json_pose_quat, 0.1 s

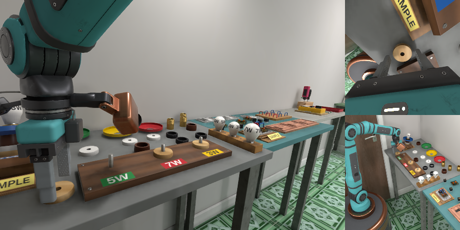R 569 269 785, 0 -1 -100, 96 -27 0, 66. Camera 226 237 978, 84 -50 -21, -50 -87 5
{"arm": {"position": [0.569, 0.269, 0.785], "rotation": [0.002, 0.795, 0.606, -0.002], "gripper": 0.066}}

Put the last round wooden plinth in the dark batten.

{"arm": {"position": [0.570, 0.269, 0.772]}}
